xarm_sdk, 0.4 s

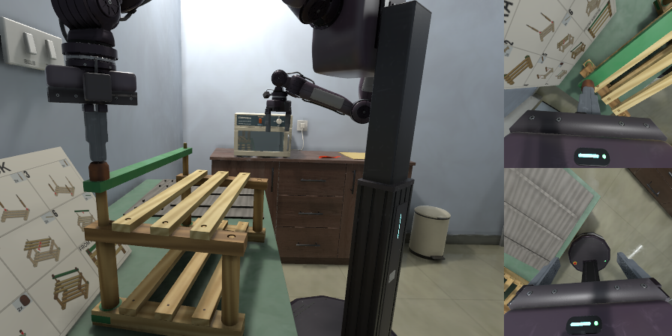R 376 -15 282, 0 0 -100, 0 -100 0, 110. L 4 796 292, 0 1 -100, -10 -99 -1, 0. Base. Camera -474 917 367, 72 -67 -21, -67 -74 3
right.set_servo_cartesian([375.5, -15.0, 281.8, 180.0, 0.1, 0.0])
right.set_gripper_position(850)
left.set_servo_cartesian([3.9, 795.9, 292.1, -179.5, 0.3, -5.7])
left.set_gripper_position(0)
base.move(0.0, 0.0, 0.0)

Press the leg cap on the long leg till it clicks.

right.set_servo_cartesian([375.6, -11.8, 282.3, 179.9, 0.1, 0.0])
left.set_servo_cartesian([12.3, 791.2, 301.0, -180.0, 0.4, -4.8])
left.set_gripper_position(309)
base.move(-0.3, 0.0, 0.0)
